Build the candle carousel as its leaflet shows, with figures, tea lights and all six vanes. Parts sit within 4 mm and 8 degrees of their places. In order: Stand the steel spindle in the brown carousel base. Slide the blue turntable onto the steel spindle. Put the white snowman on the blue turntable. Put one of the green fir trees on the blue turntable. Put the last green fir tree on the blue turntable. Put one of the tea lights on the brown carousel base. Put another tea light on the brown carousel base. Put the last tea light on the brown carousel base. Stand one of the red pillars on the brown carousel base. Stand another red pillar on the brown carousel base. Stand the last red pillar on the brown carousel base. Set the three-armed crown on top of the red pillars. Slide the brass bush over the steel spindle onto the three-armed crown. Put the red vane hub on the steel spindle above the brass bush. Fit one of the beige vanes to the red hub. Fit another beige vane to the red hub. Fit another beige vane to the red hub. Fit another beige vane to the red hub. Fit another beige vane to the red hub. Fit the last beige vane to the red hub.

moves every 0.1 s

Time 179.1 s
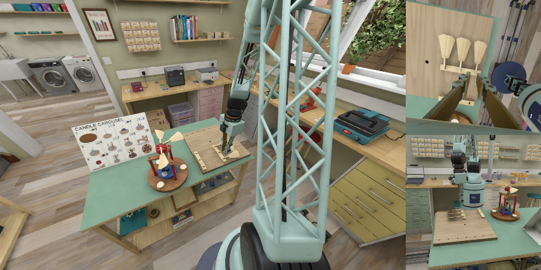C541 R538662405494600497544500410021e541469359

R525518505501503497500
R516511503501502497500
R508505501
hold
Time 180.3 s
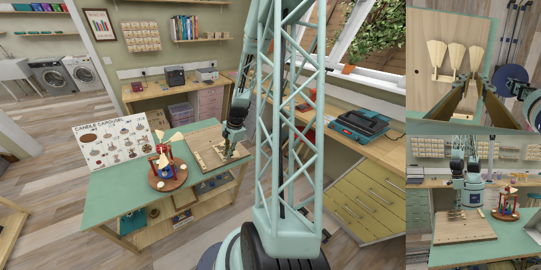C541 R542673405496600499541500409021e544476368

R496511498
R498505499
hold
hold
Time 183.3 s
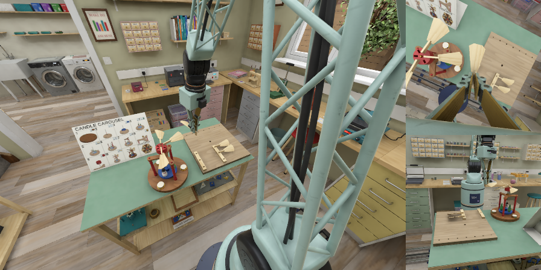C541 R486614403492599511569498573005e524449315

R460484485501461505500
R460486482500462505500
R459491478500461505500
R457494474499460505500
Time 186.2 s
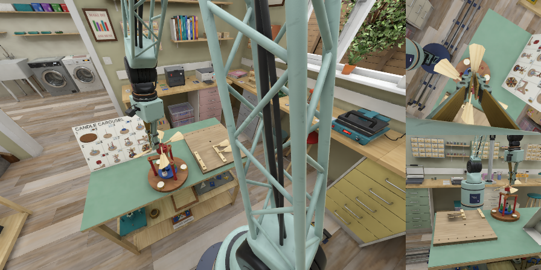C541 R440618374493599492427500569005e502453315

R500500500
R500501499501500500500
R499504498505500496500
R497507497509500492500
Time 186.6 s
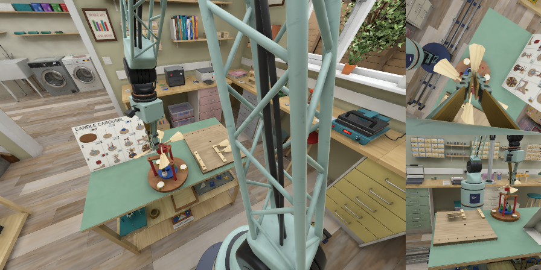C541 R440618374493599492427500569005e501453314

R496509497509500491500
R497507497507500494500
R499504499
hold
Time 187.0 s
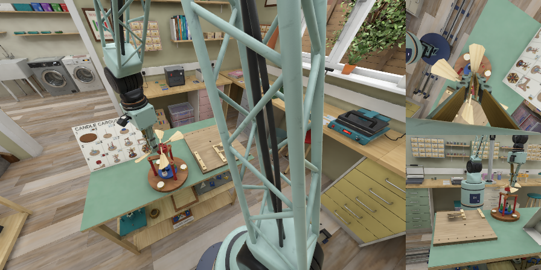C541 R439621373503600504427500569005e496453312

hold
hold
hold
R500500500500500499515
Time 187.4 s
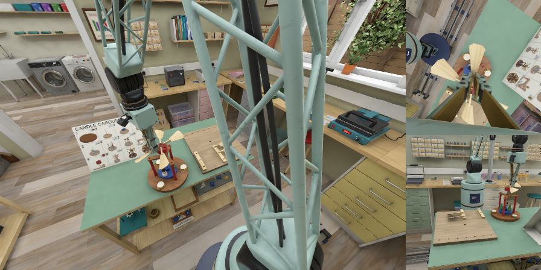C541 R439621373502600503427500569005e496453312

hold
hold
hold
hold
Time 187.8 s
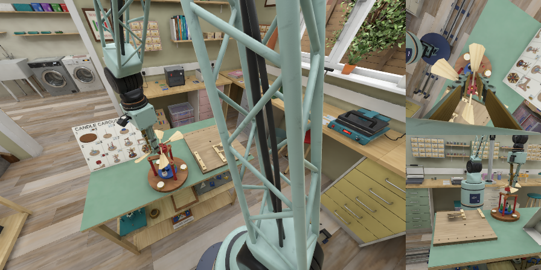C541 R439621373503600503427500569021e496453312

hold
R500492499
R500482499
R501467500500501500500
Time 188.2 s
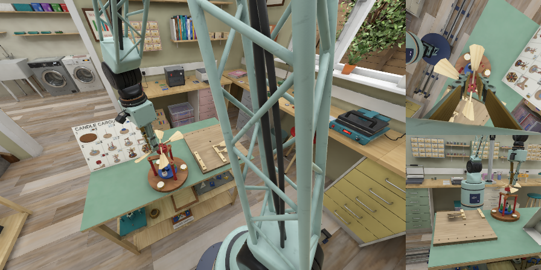C541 R439616373503600503427500569021e498452310

R503459501500504500500
R510460504499512500500
R518470508499520500500
R527489514499529500500
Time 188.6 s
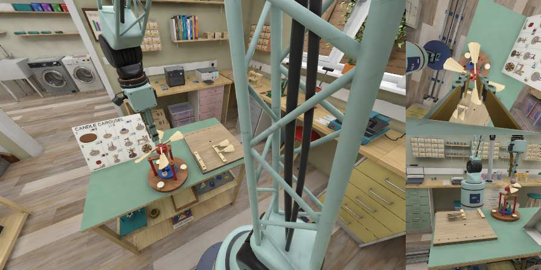C541 R444601375502600503444499583021e507448303

R534506517500535499500
R538521520500539499500
R540527520500541499500
R541529520500541499500
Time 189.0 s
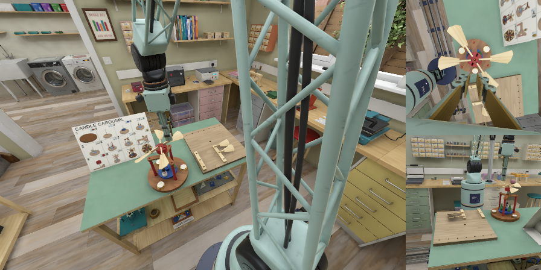C541 R461610383503600499499501600021e511449309

R541529520501541498500
R541530520501541498500
R540530520501541498500
R541530520501541498500
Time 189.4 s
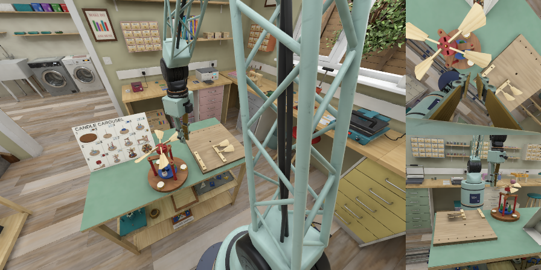C541 R478623391502600496556502583021e513452320

R541530521501541498500
R541529520502541498500
R541530520502541498500
R540530520501541498500
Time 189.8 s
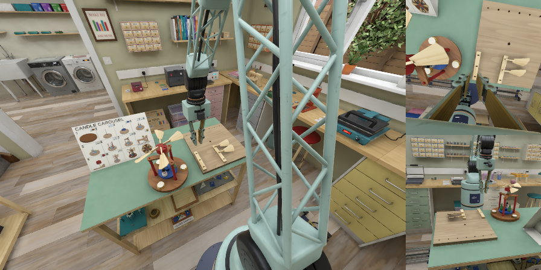C541 R495635400500600495593501536021e518457334

R541530520501541498500
R541530520501541498500
R541529520502541498500
R541529521502541498500
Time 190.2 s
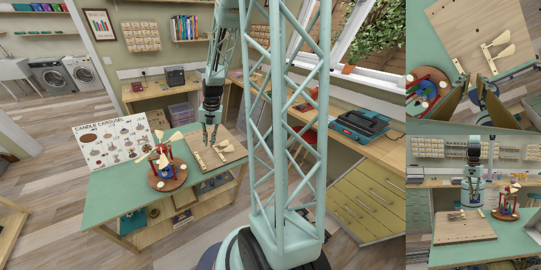C541 R512648408498600495597501475021e525463348

R540530520501540498500
R540530520501540498500
R540529520501540498500
R537526518502537498500
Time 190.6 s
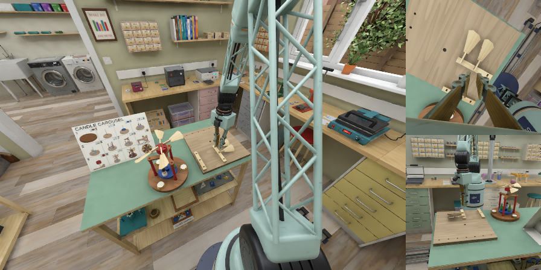C541 R529660417495600495566500425021e535471362

R531523515502531498500
R522516511502522498500
R514510507501514498500
R506505503
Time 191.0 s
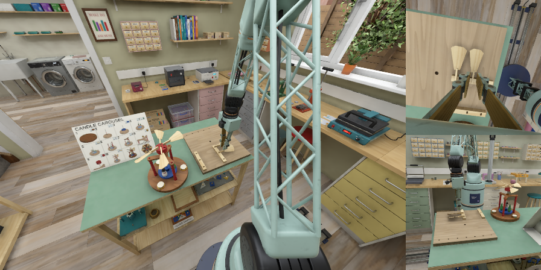C541 R537666421495600497542499409021e541476369

R502502501501502499500
hold
hold
hold
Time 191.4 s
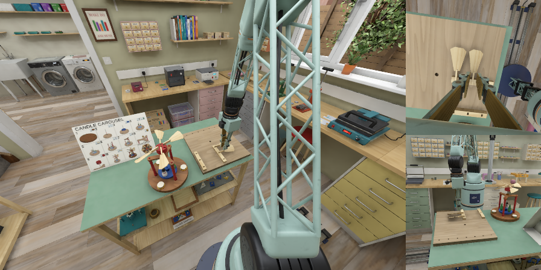C541 R538666421496600498541500409021e541476369

R498505499
R497509498501500500500
R495515497
R493517496
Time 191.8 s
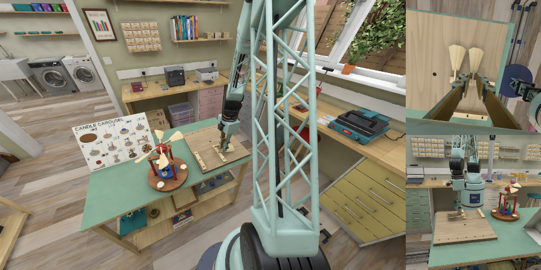C541 R536671420496600499541500409021e540478372

R493516497
R495511498
R498505499
hold
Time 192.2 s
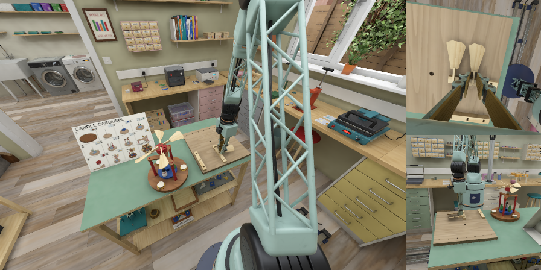C541 R534675419496600499541500409021e539481375

hold
R500500500500500500479
hold
hold
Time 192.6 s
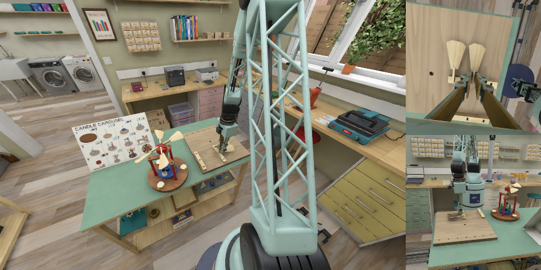C541 R534675419496600499541500409006e539481375

hold
hold
hold
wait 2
R500492500
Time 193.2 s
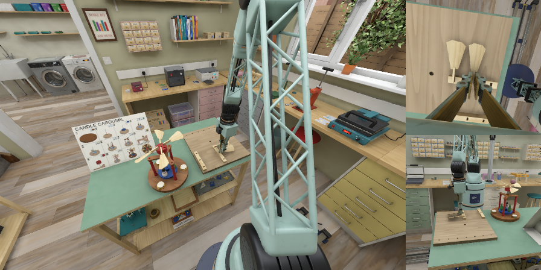C541 R534675419496600499541500409005e539481375

R500482499
R496468497500501499500
R490461493500503498500
R478459484500506497500
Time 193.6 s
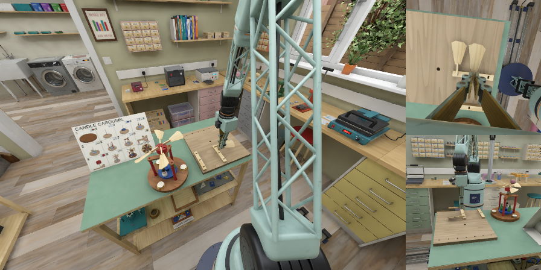C541 R531661417498600500538501408005e537473365

R466462476501509496500
R459464471501511495500
R458464470500512494500
R458464470499512495500
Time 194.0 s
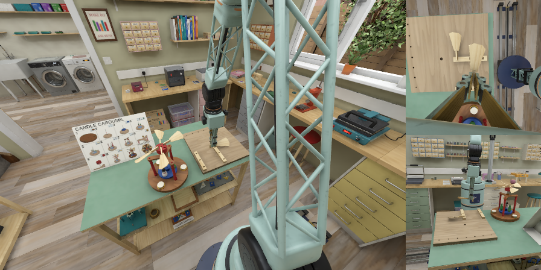C541 R514645405506600504523502403005e525461345

R458464470499511495500
R458465470499511496500
R458465469498512496500
R458465469497512496500
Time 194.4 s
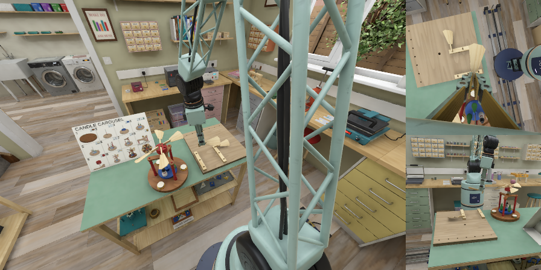C541 R497629393515599503506502400005e516453326

R457465470497512496500
R457465471497512495500
R455467472497512495500
R450475476497511496500
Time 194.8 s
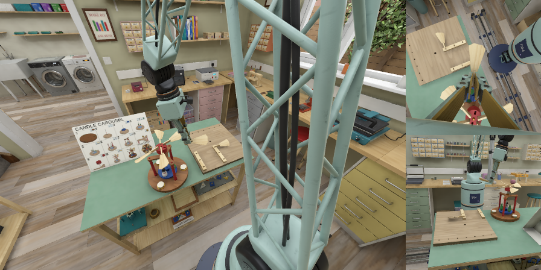C541 R478615381523597500489503401005e510450313

R445484482497511496500
R447496491496509497500
R453505498497506498500
R467509502498504500500
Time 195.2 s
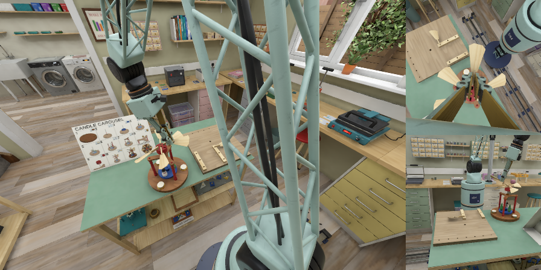C541 R457613377529596495478501402005e496454316

R479508502
R491505502
hold
hold
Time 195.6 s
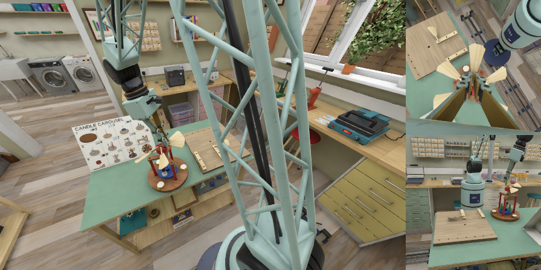C541 R454615378527596494477500403005e492457319

hold
hold
R498501500
R496503501500499500500
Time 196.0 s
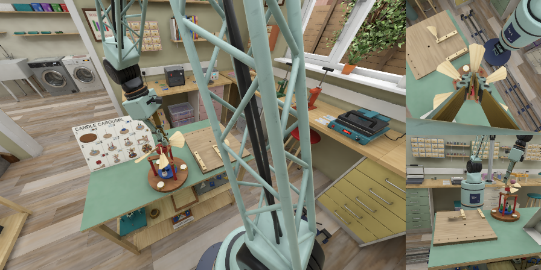C541 R453615378527596494477500403005e493457319

R497504501
R498504500500499501500
R499504500500500502500
R500504500500500503500
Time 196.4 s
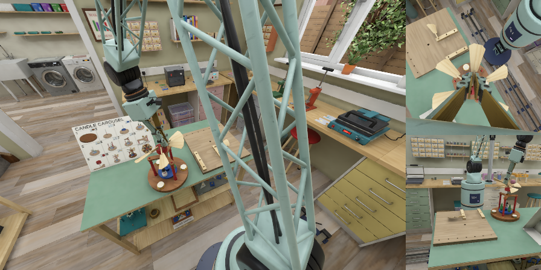C541 R452617378526597494478500402005e492457319

R502505500502500509500
R505505499503500514500
R506502498503500512500
hold
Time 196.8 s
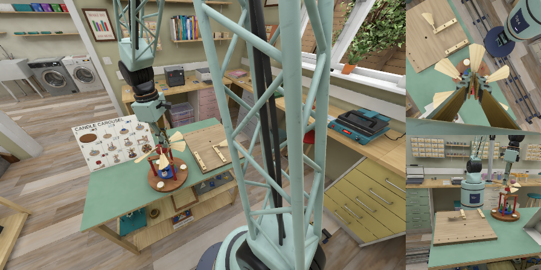C541 R454618378511599498478500402005e500453315

hold
hold
hold
hold
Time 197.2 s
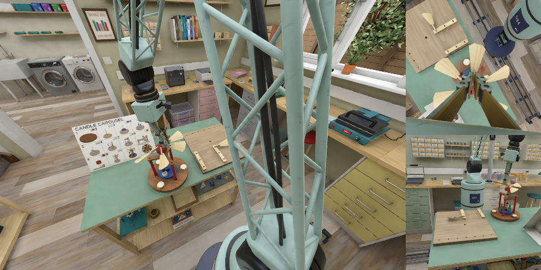C541 R454618378512599498478500402005e500453315

R502505500501500507500
R504508499502500513500
R506509499503500513500
R503508500502500508500
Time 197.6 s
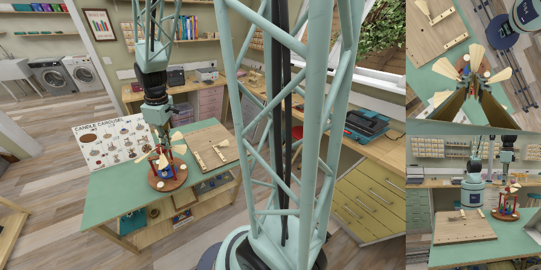C541 R455621378497600501478500402005e506451313

R501504500501500503500
hold
hold
hold
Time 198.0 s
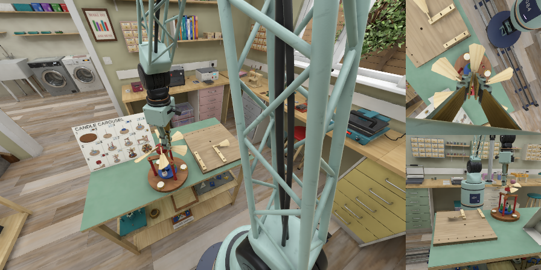C541 R455622378496600501478500402005e507451313

R500500500500500500515
hold
hold
hold
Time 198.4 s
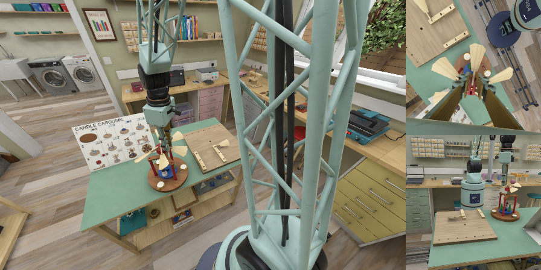C541 R455622378496600501478500402021e507451313

hold
hold
R501492499
R501483500
R504471501
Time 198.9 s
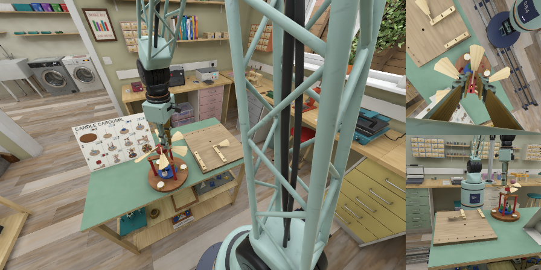C541 R456617378495600501478500402021e509450311

R508468505500499500500
R517478511500496500500
R525494519499494499500
R533513527499492499500
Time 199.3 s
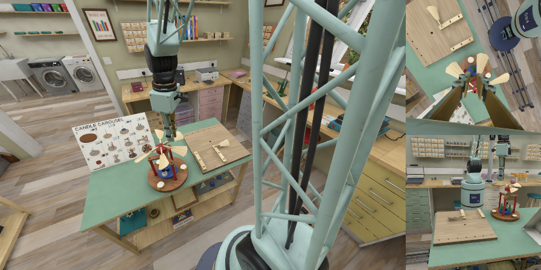C541 R464610384495600501485500401021e516447307

R539525531500491499500
R542531533501490499500
R542531534501490499500
R544532533501490499500
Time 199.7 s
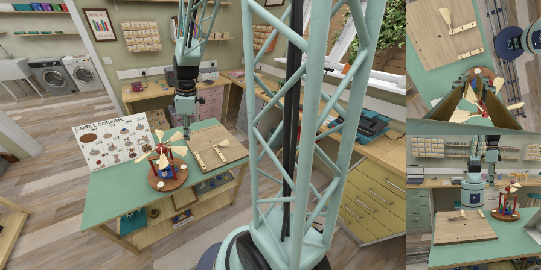C541 R479620395494600499498499400021e518451321

R544532533502490498500
R543532533502490498500
R543532533502490498500
R544532533502490498500
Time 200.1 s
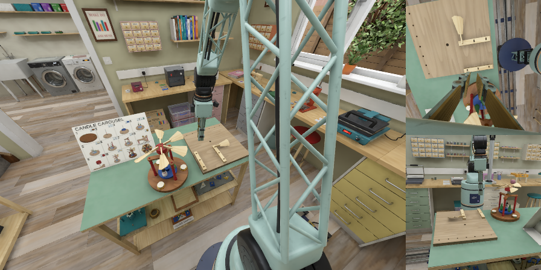C541 R499636411494600498515499401021e522458339

R544532533502490498500
R543532533502490498500
R543532534502490498500
R543532533502490498500
